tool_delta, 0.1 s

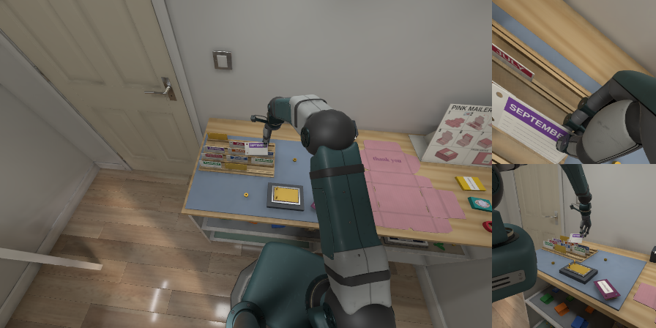R 91 721 574, -15 89 -43, 15 45 88, 0, tips 15 40 124, 22 51 125, 5 52 126. Base. Head 26 57. Camera 875, 0 84 54, 100 0 0

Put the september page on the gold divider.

R468473512517497507500t502518492i498488495m500494496 B500500500 E499500
